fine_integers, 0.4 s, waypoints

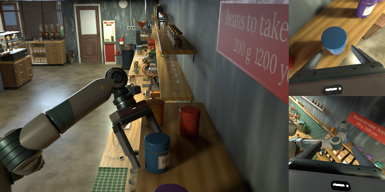R 339 -76 182, 21 96 -17, 92 -14 36, 128. L 618 428 30, 58 4 -82, 7 -100 0, 121. Camera 1122 -72 476, -68 65 -33, 69 72 -1
33933,-7587,18157,-13107,-15449,-15064,12800,61773,42835,3050,-29701,-981,-9426,12082

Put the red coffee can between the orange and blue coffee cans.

33925,-7620,18147,-13104,-15462,-15072,12800,61709,42869,2835,-29771,-1013,-9354,12800
